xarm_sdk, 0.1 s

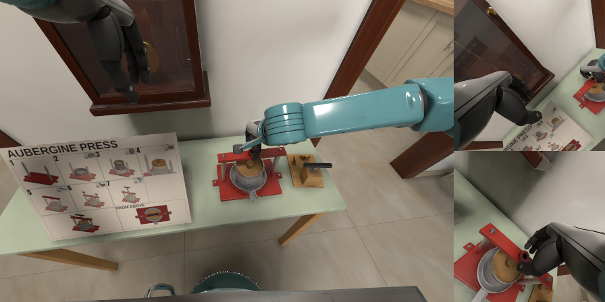R 480 -92 179, -1 -1 -100, 99 10 -1, 33, tips 15 23 125, 21 71 125, 4 70 126. L 399 124 452, 0 0 -100, -100 0 0, 32, tips 15 -23 125, 21 -70 126, 4 -70 125. Base. Head -2 52. Camera 149 -3 601, 62 -2 -79, -4 -100 0
right.set_servo_cartesian([480.5, -92.1, 179.3, -179.2, 0.7, 95.8])
right.set_gripper_position(289)
right.move_thumb(15.1, 22.8, 124.7)
right.move_index(21.3, 70.5, 125.2)
right.move_middle(3.9, 70.2, 125.7)
left.set_servo_cartesian([398.6, 124.3, 452.1, -179.8, 0.0, -90.2])
left.set_gripper_position(286)
left.move_thumb(15.4, -23.0, 124.6)
left.move_index(20.9, -70.3, 125.5)
left.move_middle(4.1, -70.4, 124.8)
base.move(0.0, 0.0, 0.0)
head.move(-2.0, 51.9)

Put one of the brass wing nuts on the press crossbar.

right.set_servo_cartesian([489.1, -117.4, 203.2, -179.2, 0.7, 94.2])
right.set_gripper_position(236)
right.move_thumb(15.6, 29.1, 123.2)
right.move_index(21.3, 67.6, 124.7)
right.move_middle(3.9, 69.3, 125.1)
left.set_servo_cartesian([398.2, 124.6, 452.2, -179.8, 0.0, -90.2])
left.set_gripper_position(285)
left.move_index(21.0, -70.6, 125.2)
left.move_middle(4.8, -70.3, 125.4)
base.move(0.0, 0.1, 0.0)
